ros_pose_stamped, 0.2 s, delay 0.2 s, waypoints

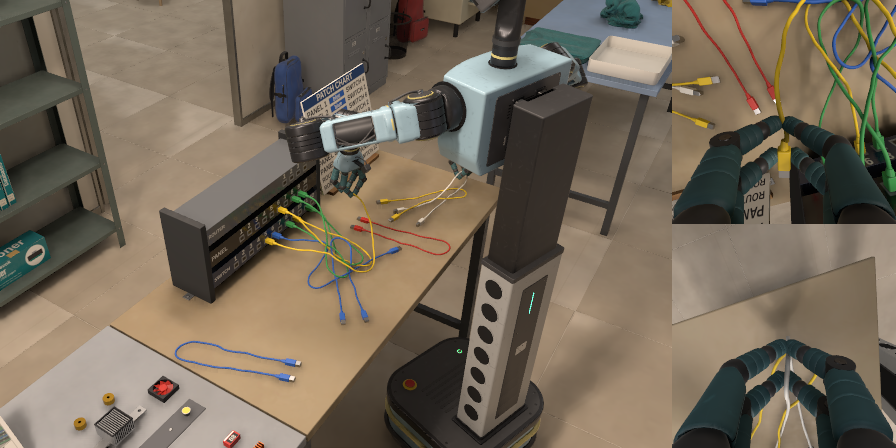R 324 -239 57, 0 0 -100, -100 -3 0, 0, tips 19 -3 131, 19 8 132, -19 5 131, -19 -4 131. L 377 204 143, 1 0 -100, 5 100 0, 0, tips 18 5 131, 19 -9 131, -19 -11 130, -19 12 131. Base. Camera -889 1259 1219, 63 -50 -59, -62 -78 0
right_pose: {position: {x: 0.3238, y: -0.2392, z: 0.0572}, orientation: {x: -0.718, y: 0.696, z: 0.001, w: 0.001}}
right_gripper: {position: 0.0000}
right_thumb: {thumb_x: 0.0191, thumb_y: -0.0030, thumb_z: 0.1313}
right_index: {index_x: 0.0186, index_y: 0.0077, index_z: 0.1318}
right_middle: {middle_x: -0.0186, middle_y: 0.0045, middle_z: 0.1314}
right_ring: {ring_x: -0.0186, ring_y: -0.0044, ring_z: 0.1313}
left_pose: {position: {x: 0.3770, y: 0.2043, z: 0.1431}, orientation: {x: 0.024, y: 1.000, z: -0.002, w: 0.004}}
left_gripper: {position: 0.0000}
left_thumb: {thumb_x: 0.0181, thumb_y: 0.0049, thumb_z: 0.1310}
left_index: {index_x: 0.0186, index_y: -0.0090, index_z: 0.1313}
left_middle: {middle_x: -0.0186, middle_y: -0.0112, middle_z: 0.1299}
left_ring: {ring_x: -0.0186, ring_y: 0.0119, ring_z: 0.1309}
base: {forward: 0.0000, left: 0.0000, turn_left: 0.000}

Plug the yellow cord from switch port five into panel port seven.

right_pose: {position: {x: 0.3238, y: -0.2395, z: 0.0572}, orientation: {x: -0.722, y: 0.692, z: 0.000, w: 0.001}}
right_thumb: {thumb_x: 0.0187, thumb_y: 0.0293, thumb_z: 0.1066}
right_index: {index_x: 0.0186, index_y: -0.0369, index_z: 0.0915}
right_middle: {middle_x: -0.0186, middle_y: -0.0369, middle_z: 0.0927}
right_ring: {ring_x: -0.0186, ring_y: 0.0370, ring_z: 0.0926}
left_pose: {position: {x: 0.3786, y: 0.3290, z: 0.1561}, orientation: {x: -0.136, y: 0.991, z: 0.002, w: 0.001}}
left_gripper: {position: 0.0007}
left_thumb: {thumb_x: 0.0186, thumb_y: -0.0250, thumb_z: 0.1095}
left_index: {index_x: 0.0186, index_y: 0.0345, index_z: 0.0958}
left_middle: {middle_x: -0.0186, middle_y: 0.0282, middle_z: 0.0999}
left_ring: {ring_x: -0.0186, ring_y: -0.0296, ring_z: 0.0984}
